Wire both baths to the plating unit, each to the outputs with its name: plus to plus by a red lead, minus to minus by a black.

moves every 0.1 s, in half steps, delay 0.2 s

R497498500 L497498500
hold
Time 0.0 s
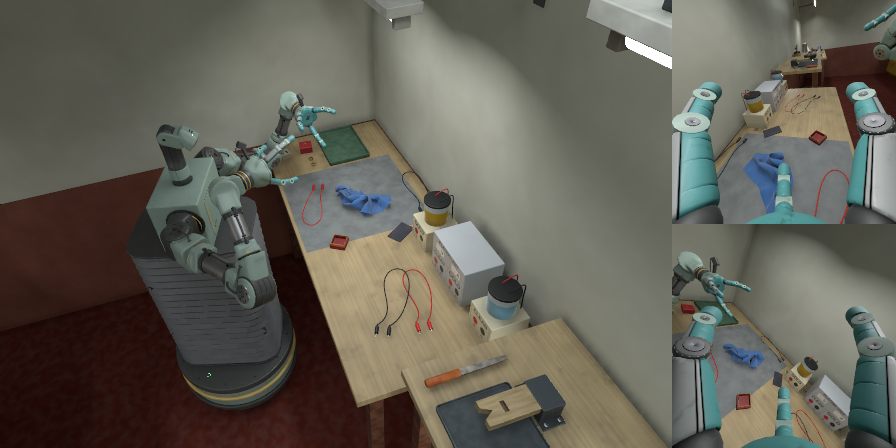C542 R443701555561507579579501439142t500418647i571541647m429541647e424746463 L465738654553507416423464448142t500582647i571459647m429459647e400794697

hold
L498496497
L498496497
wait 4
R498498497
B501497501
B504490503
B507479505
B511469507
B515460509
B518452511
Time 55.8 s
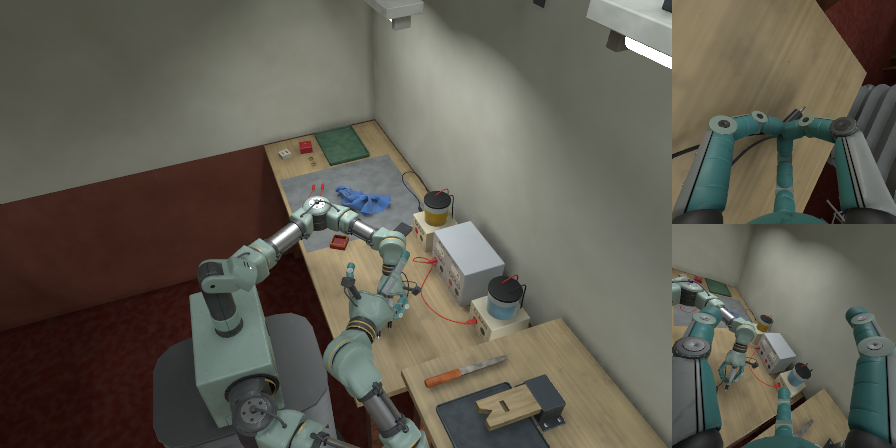C542 R512701429536507593593501464142t500418647i571541647m429541647e520746335 L519805479495584447491447416002t500506630i510497633m491496632e461751549

L516486553494428499500
L518494552494426499500
L518496552496426498500
L518496552496426498500
L518496552496426498500
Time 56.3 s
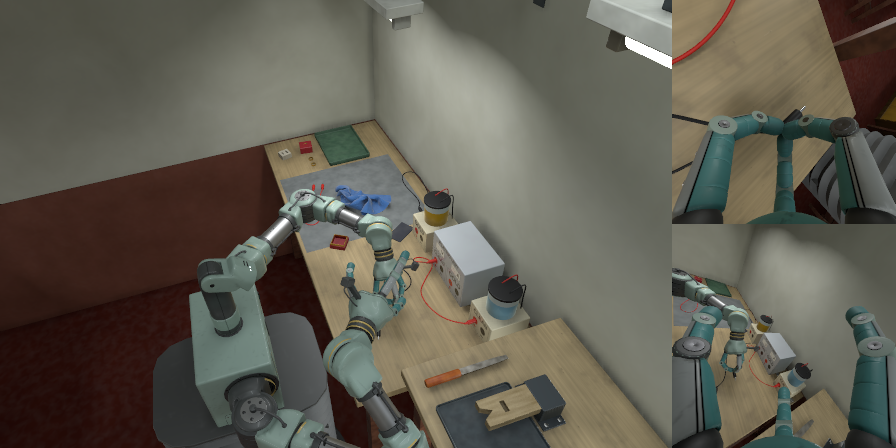C542 R512701429536507593593501464142t500418647i571541647m429541647e520746335 L523800490521583448530444423002t500506630i510497633m491496632e449751557

L517496550495424497500
L518496549496424495500
L518496549496424495500
L520496548498426497500t500499500m508503495
L520496551498426497500m507503496e502496499
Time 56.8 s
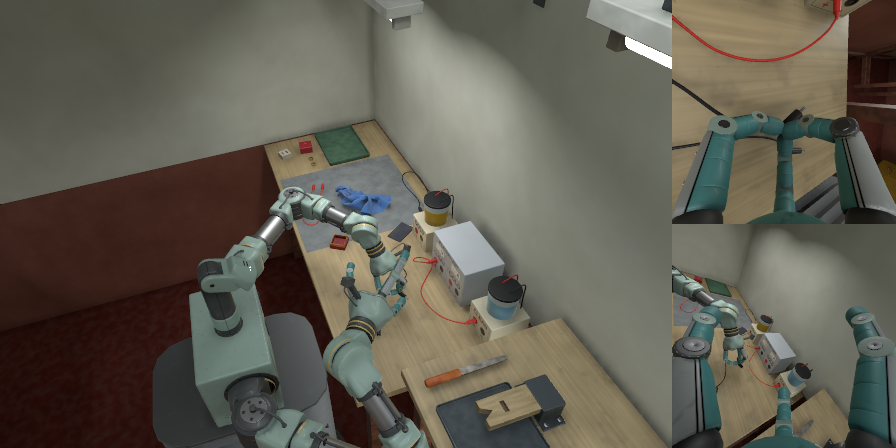C542 R512701429536507593593501464142t500418647i571541647m429541647e520746335 L528800501546581464564441450002t500506630i510497633m491496632e441752560

L521496550498426497500m508503495e510496497
L520496548498424494500m507503495e515492493
L523496548498424494500t500498499i491503494m508503494e529496488
L528504549501426494500t500497499i490504493m509504494
L542512553501428494500
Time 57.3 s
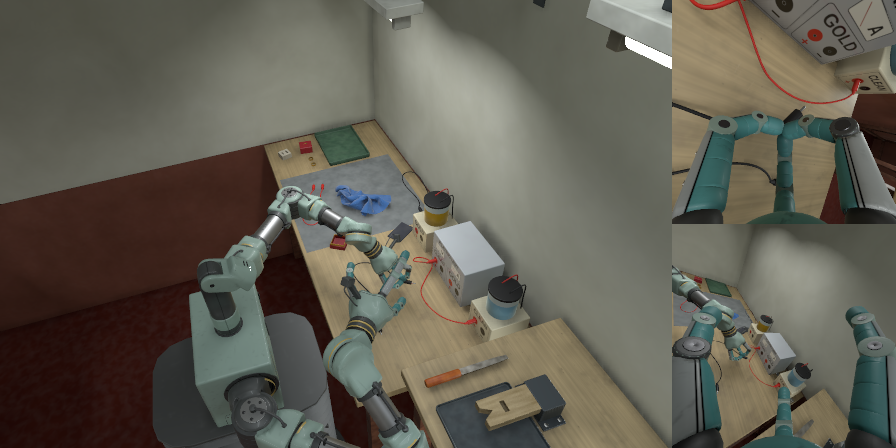C542 R512701429536507593593501464142t500418647i571541647m429541647e520746335 L533800512560579491579439489002t500506630i510497633m491496633e442751560

L554530549502440496500i489504493m510505493
L562546540500460497500t500499500i492503495m508503495
L563548529t500498499i491503494m509504494
L557540521m508503495
L548524516
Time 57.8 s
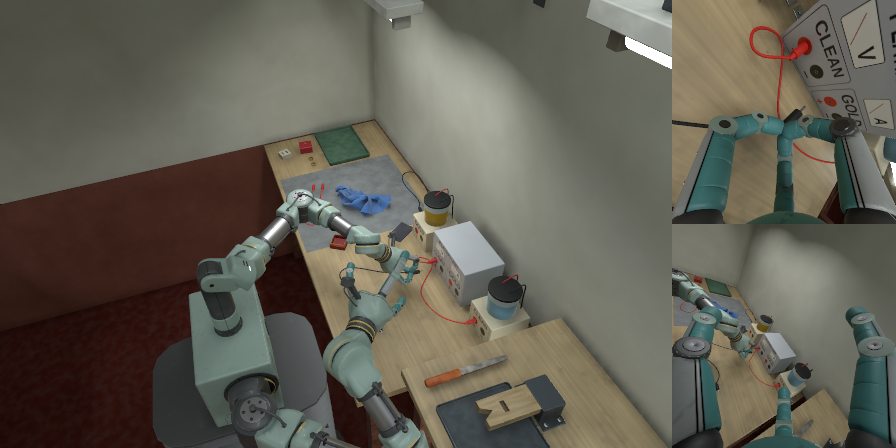C542 R512701429536507593593501464142t500418647i571541647m429541647e520746335 L543805523561578517575437522001t500506630i509497633m491496633e452755555

L537510512502498499500
L526502507
L517498505
L510496503
L504496502
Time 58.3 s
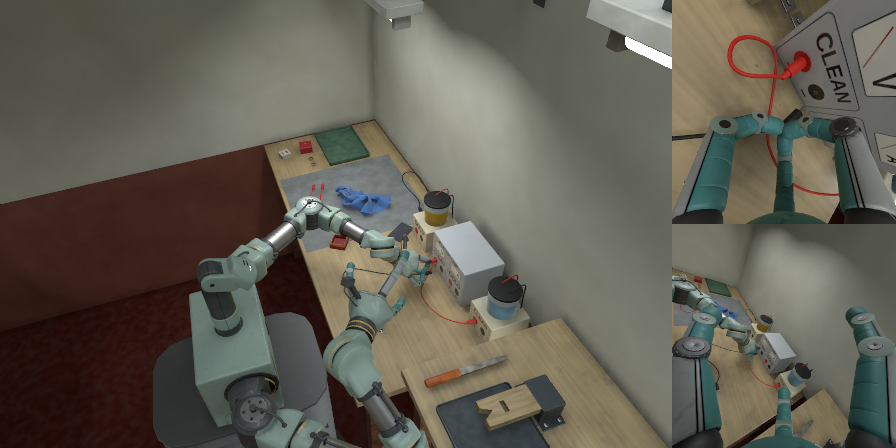C542 R512701429536507593593501464142t500418647i571541647m429541647e520746335 L552810526560577519574437523001t500506630i509497633m491496633e457757552

hold
hold
hold
L504496502500498500500
L509496505500496500500
L516496508
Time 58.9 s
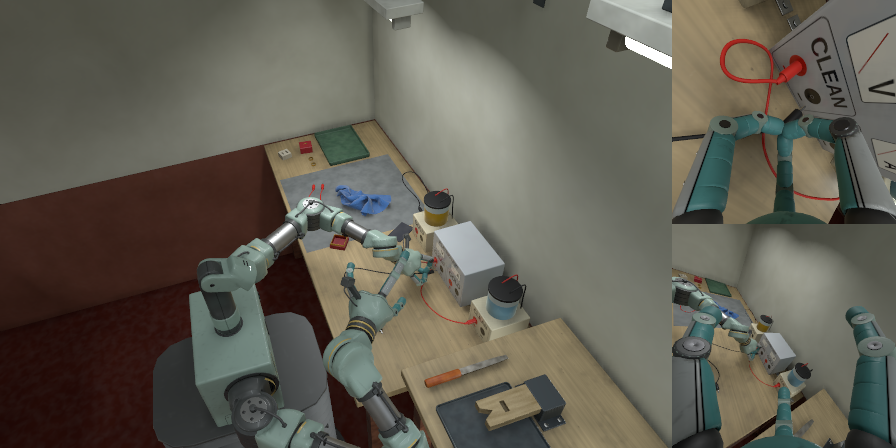C542 R512701429536507593593501464142t500418647i571541647m429541647e520746335 L553810526560577519574437524001t500506630i509497633m491496633e458757551

L518496506
L515496506
L512498506
L511498504
L510498503
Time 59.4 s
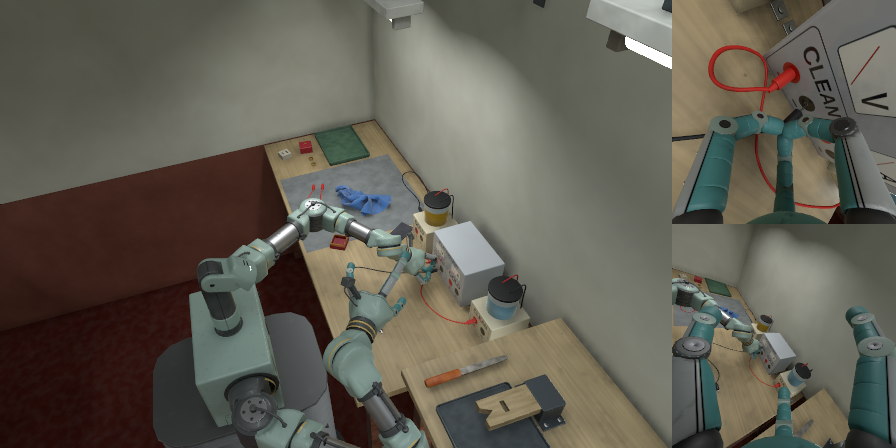C542 R512701429536507593593501464142t500418647i571541647m429541647e520746335 L557810528560577520573437525001t500506630i509497633m491496633e460757550

L510498503
L508496501
L507496502
Lt500497499i490504493m509505493
Li489505492m510505492
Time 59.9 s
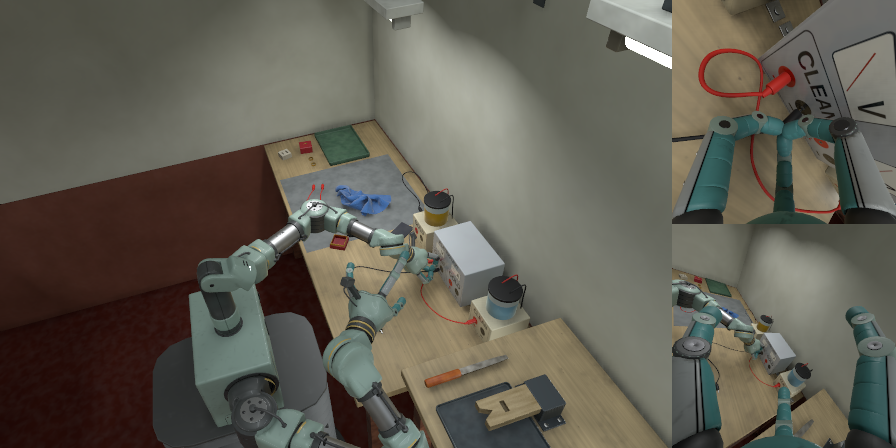C542 R512701429536507593593501464142t500418647i571541647m429541647e520746335 L559810528560578520574437525001t500506630i509496633m491495633e461758549

Lt500497498
hold
hold
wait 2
Lt500498499i491503494m508504494
hold
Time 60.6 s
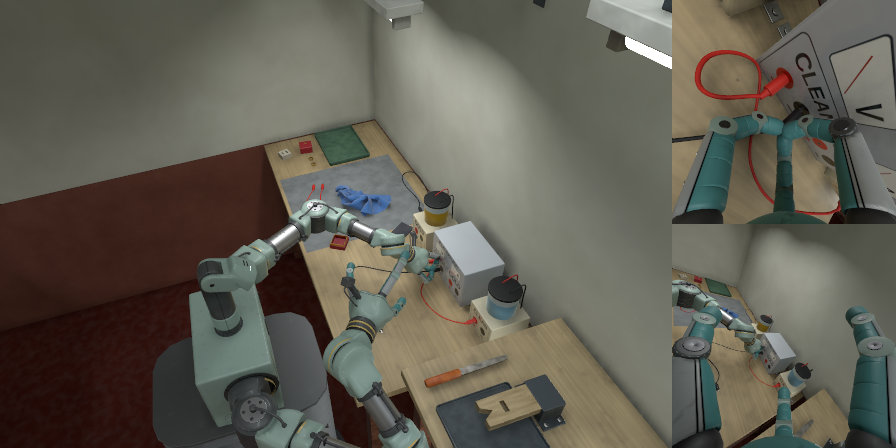C542 R512701429536507593593501464142t500418647i571541647m429541647e520746335 L559810529560577520573437525001t500506630i509496633m491496633e461758549

hold
L503496500
L507496502
L512496503
L517496505i490505493m509505493
L518498506t500497498i489506492m510506492
L518498506m511506492
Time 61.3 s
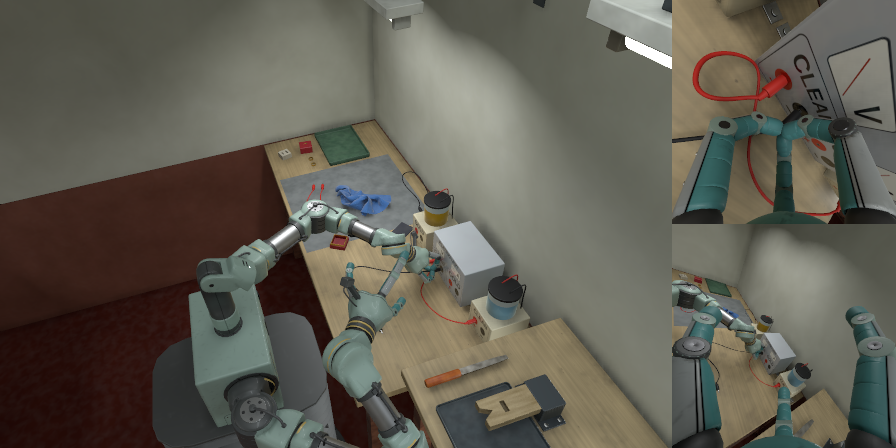C542 R511701429536507593593501464142t500418647i571541647m429541647e520746335 L560810529560578520574437525002t500505630i509495633m491495633e462758548

hold
L514498504
hold
hold
hold
